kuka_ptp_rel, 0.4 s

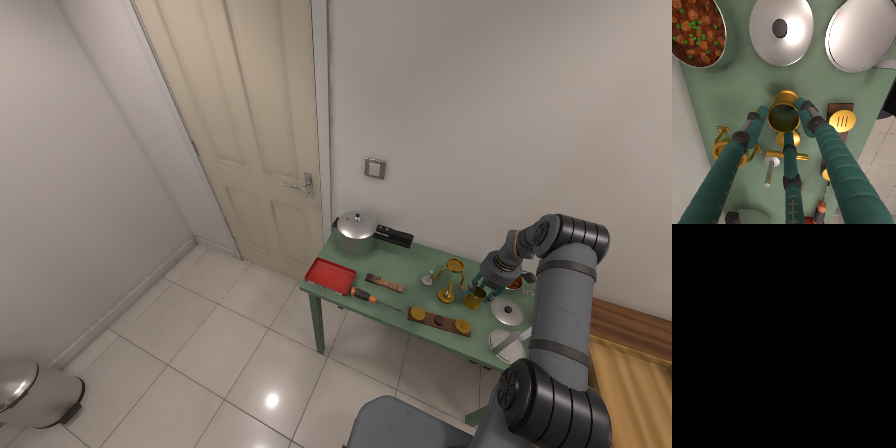R joints 20 -17 64 82 -9 34 -148, 662 -81 87, 8 -1 -100, -69 -72 -5, 50. Torso joints 935. Base. Camera 14 202 921, 64 29 -71, 41 -91 0

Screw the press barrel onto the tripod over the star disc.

PTP_REL {A1 -0.30, A2 -0.44, A3 -5.18, A4 1.58, A5 -1.42, A6 3.53, A7 -0.30}
GRIP(38.9)
